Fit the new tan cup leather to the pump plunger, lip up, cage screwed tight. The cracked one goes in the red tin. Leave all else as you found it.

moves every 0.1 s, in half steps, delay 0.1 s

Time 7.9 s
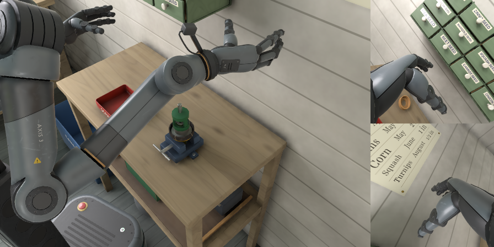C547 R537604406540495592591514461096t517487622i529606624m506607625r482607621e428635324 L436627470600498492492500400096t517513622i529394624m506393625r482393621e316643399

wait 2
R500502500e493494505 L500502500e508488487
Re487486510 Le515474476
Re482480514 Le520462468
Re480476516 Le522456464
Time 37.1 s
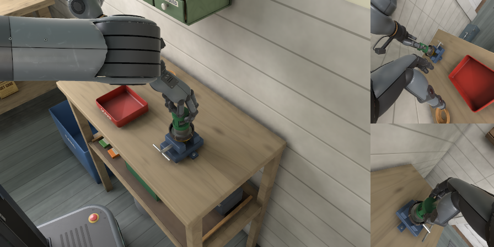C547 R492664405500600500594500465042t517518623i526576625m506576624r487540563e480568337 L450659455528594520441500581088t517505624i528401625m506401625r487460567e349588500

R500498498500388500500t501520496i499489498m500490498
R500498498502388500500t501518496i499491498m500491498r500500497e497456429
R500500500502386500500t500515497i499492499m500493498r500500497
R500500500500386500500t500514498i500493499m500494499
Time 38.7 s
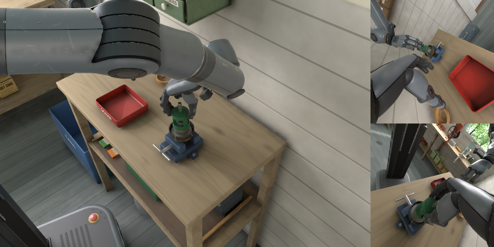C547 R492664404500600501401500516043t517517623i526576624m506576624r486543556e479567344 L450659454528594520441500581088t517505624i528401625m506401625r487460567e349588500

R498500502498396500500
R498500502498434500500
R498500502498476500500
R498500502
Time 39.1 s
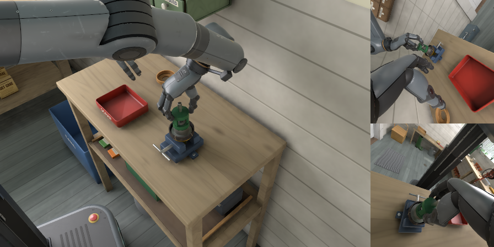C547 R492664405500600500406500466043t518516623i526576624m506576624r486543556e476569356 L450659455528594520441500581088t517505624i528401625m506401625r487460567e349588500

hold
Rt499511499i500495500m500496499
Rt500504500i500498500m500498500
R498500502500502500500t500499500i500501500m500501500
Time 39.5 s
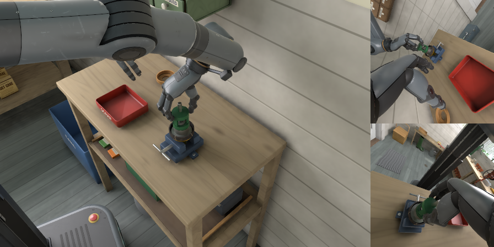C547 R492664405500600500406500466044t517516624i526576625m506576624r486543556e476569356 L450659454528594520441500581088t517505624i528401625m506401625r487460567e349588500

R498500500500506500500t500499500
R500500500500518500500t500499500i500502500m500502500
R500500500500546500500t500498500i500503500m500503500
R500500500500576500500t500498500i500503500m500503500
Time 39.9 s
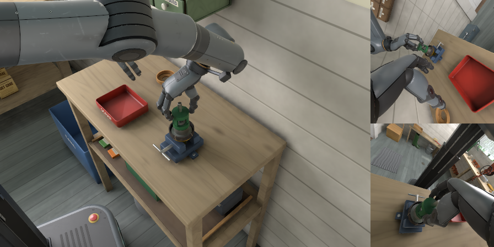C547 R492664405500600500401500483048t517513624i526578625m506578625r486543556e477569352 L450659455528594520441500581088t517505624i528401625m506401625r487460567e349588500

R500500498500598500500t500498500
R500500496502610498500m500502500r500500501
R500498496502612498500r500499504
R500498500502612500500t500501500i500501500r500498506
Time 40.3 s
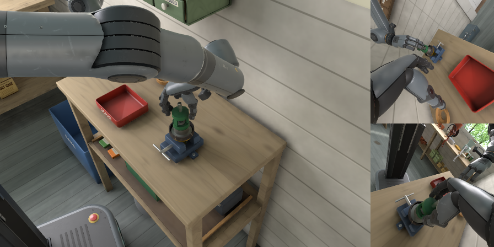C547 R492664404501600499417501556052t517511624i527580625m506580625r487542557e480565333 L450659454528594520441500581088t517505624i528401625m506401625r487460567e349588500

R500498502502614500500r500498507
R500498500502614500500r500499505
R500498500502614500500r500500504
R500498500502614500500r500500503
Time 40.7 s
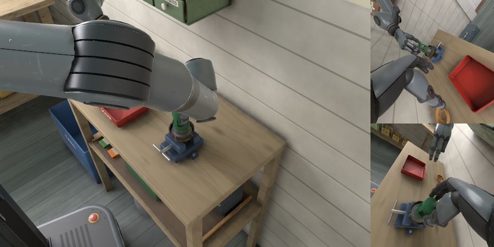C547 R492664405500600500486500599052t517512624i527581625m506581625r487540565e478559317 L450659454528594520441500581088t517505624i528401625m506401625r487460567e349588500

R500498502500612500500
R502498502500612498500e503470525
R502500502500612498500e504506517
R500502496498614498500
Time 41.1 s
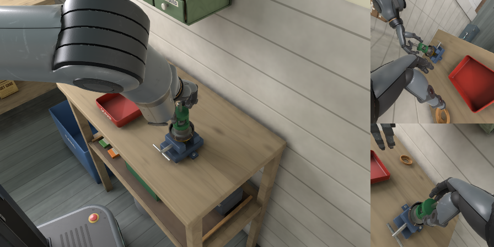C547 R492664405499600501564500577052t517512624i527581625m506581625r487540567e479555319 L450659455528594520441500581088t517505624i528401625m506401625r487460567e349588500

R499502494498614500500
R499500496498612500500
R500500498498612498500e506542569
R500500500496612498500
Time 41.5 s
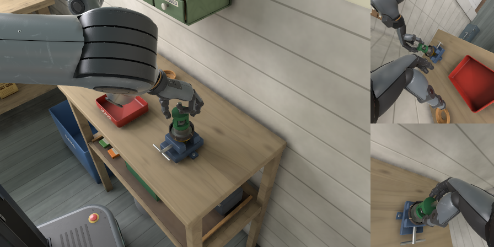C547 R492664404499600501600501504052t517512624i527581625m506581625r487540567e480563329 L450659454528594520441500581088t517505624i528401625m506401625r487460567e349588500

R500500502496612500500e497544574
R498500500498612500500
R500498500498614498500
R500500500498606500500e485532553
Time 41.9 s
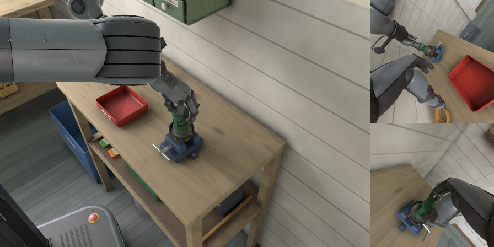C547 R493664405500600501570500429052t517512624i527581625m506581625r487540567e479573342 L450659454528594520441500581088t517505624i528401625m506401625r487460567e348588500

R498500500498566500500
R498498500498524500500
hold
hold
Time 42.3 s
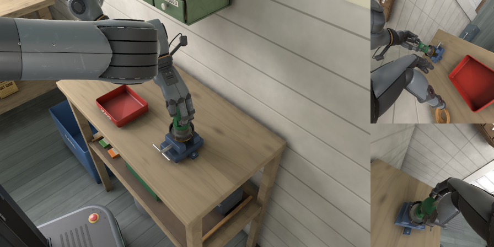C547 R492664404500600500546500411052t517512624i527581625m506581625r487540567e478575347 L450659455528594520441500581088t517505624i528401625m506401625r487460567e349588500

R500500500t500503500i500497500m500497500
R502500502500498500500t500505500i500495500m500495500
R500500502500492500500m500495500
R500500500500482500500t500501500i500500501m500500499
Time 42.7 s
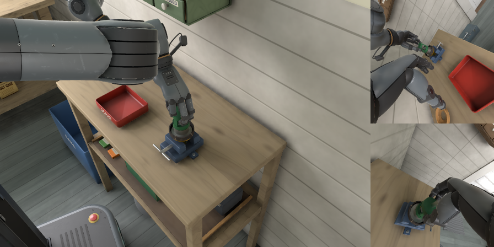C547 R492664405500600500549500413046t517515624i526578625m506577625r487540567e478575347 L450659454528594520441500581088t517505624i528401625m506401625r487460567e349588500

R500500498500454500500t500511499i500495500m500496499r500500499e508476485
R500498500502424500500t501522495i499489498m500491497r500500497
R500498500500402500500t502528493i499487497m500488497
R500498498500392500500t501523495i499489498m500490498r500500497e509456443
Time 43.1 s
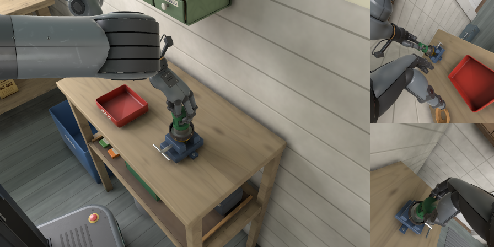C547 R492664405500600500585500447042t517518623i526576625m506576624r487540564e479569341 L450659455528594520441500581088t517505624i528401625m506401625r487460567e348588500

R500498498502388500500i499488498m500488498r500500497e507450440
R500498498502388500500t501519496i499489498m500489498r500500497
R500496500500388500500t501517497i499491499m500491499r500500497e499458427
R500498500500386500500t501515498i499492499m500493499r500500497
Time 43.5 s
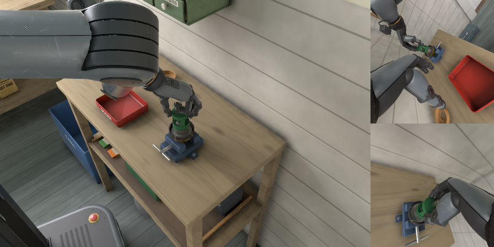C547 R492664405500600499596500526042t517517624i526576625m506576624r487540561e480559328 L450659454528594520441500581088t517505624i528401625m506401625r487460567e349588500

R500498500502386500500t500513498i499493499e490472436
R500498500502388500500t501512498i500494499m500494499r500501498
R500498500500388502500t500511498i500495499m500495499r500501498
R500498500500386502500
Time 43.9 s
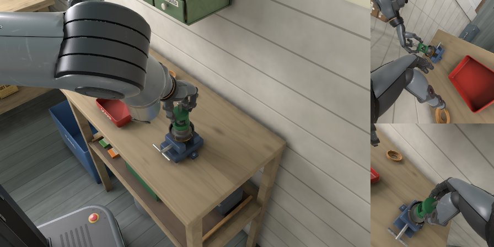C547 R492664405501600499545500589043t517516624i526576625m506576625r487541558e478555317 L450659454528594520441500581088t517505624i528401625m506401625r487460567e349588500

R500498500502386502500r500501499
R500498498500388502500
R500498500500388500500t501513498i500494499r500501499e509528541 Le500500498
R500498500500388500500t501514498m500493498
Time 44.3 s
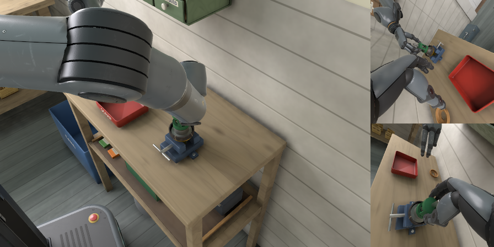C547 R492664405501600500464500593043t517516623i526576624m506576624r487542557e479559321 L450659454528594520441500581088t517505624i528401625m506401625r487460567e348588500

R500498500500388502500
R500498502498388502500
R500498502498388500500
R500498502498388500500
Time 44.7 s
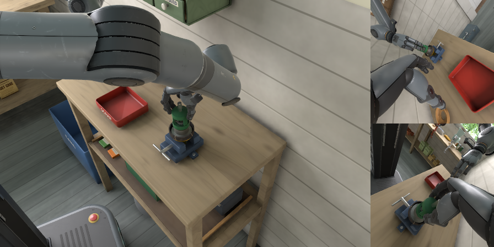C547 R492664405501600501406500535043t517517623i526576624m506576624r486543556e480566339 L450659454528594520441500581088t517505624i528401625m506401625r487460567e348588500

R498498502498388500500i500493499
R498498502498396500500
R498498502498436500500
R498498502498476500500
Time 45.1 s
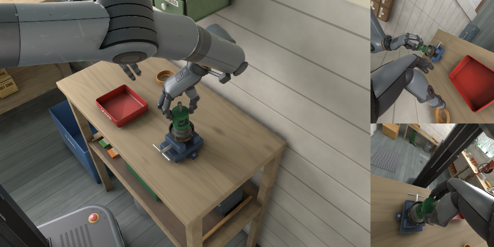C547 R492664405500600500405500468043t517516623i526576624m506575624r486543556e476569355 L450659455528594520441500581088t517505624i528401625m506401625r487460567e348588500

R498498500500496500500
hold
Rt500511498i500495499m500495499
Rt500504500i500498500m500498500
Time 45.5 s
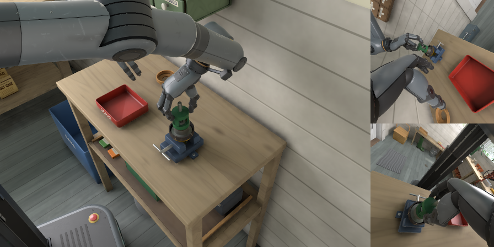C547 R492664405500600500406500466043t517516623i526576624m506575624r486543556e476569355 L450659454528594520441500581088t517505624i528401625m506401625r487460567e348588500

R498498500500502500500t500499500i500501500m500501500
R498498500500508500500t500499500i500502500
R500500500500518500500t500499500i500502500m500502500
R500500500500546500500t500498500i500503500m500503500
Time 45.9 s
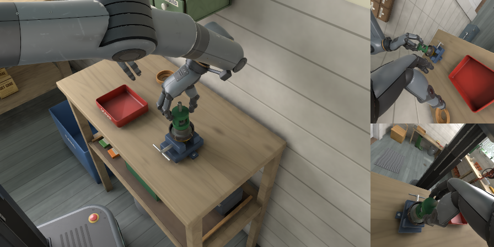C547 R492663405500600500404500472047t517514624i526578625m506577624r486543556e477569354 L450659454528594520441500581088t517505624i528401625m506401625r487460567e348588500

R500500500500576500500t500498500m500503500
R500500498500598500500t501498500i500502500
R500500496500610500500t500499500m500502500r500499502e514476403
R500498498502614500500i500501500r500499505
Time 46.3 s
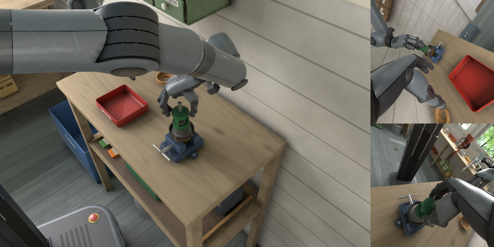C547 R492664405500600499407500538052t517512624i527580625m506580624r486542557e480566338 L450659454528594520441500581088t517505624i528401625m506401625r487460567e348588500

R500498500502612498500t499500500r500497506
R500498500502612498500r500498506
R498498500502614500500t500501500r500499505
R498500500502614500500r500501504
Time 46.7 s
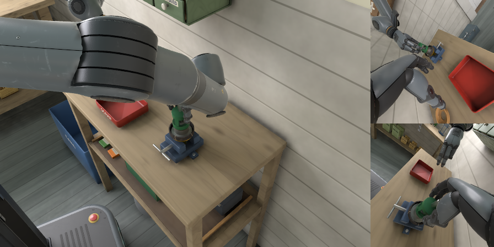C547 R492664405500600499466501594052t517512624i527581625m506581624r487540564e479561319 L450659454528594520441500581088t517505624i528401625m506401625r487460567e348588500

R500500500502612500500
R500498502502612500500
R500498504500614498500r500500501e503470525
R500500502500614498500e504506519
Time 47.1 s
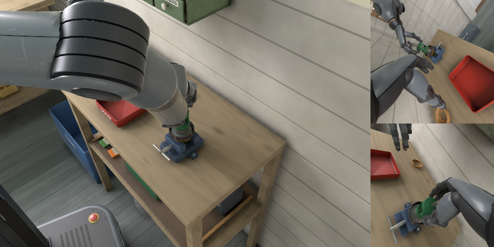C547 R492663405499600501547500588052t517512624i527581625m506581624r487541566e478554319 L450659454528594520441500581088t517505624i528401625m506401625r487460567e348588500

R500502496498612500500e506534515
R499502494498612500500
R499500496498612498500e509540558
R498502498498612498500
